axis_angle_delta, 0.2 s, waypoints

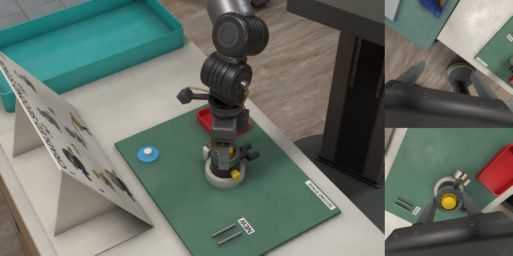R 574 -56 76, 0 0 -100, -87 -49 0, 59. L 532 343 239, 0 0 -100, 0 -100 0, 110. Camera 1307 438 1024, -56 -44 -70, -59 80 -3

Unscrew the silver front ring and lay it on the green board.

right position: -0.1 0.0 0.0; rotation: -0.01 0.01 -1.00 1.0; gripper: 7.4
left position: 0.0 0.0 0.0; rotation: 0.07 -0.28 0.96 0.1
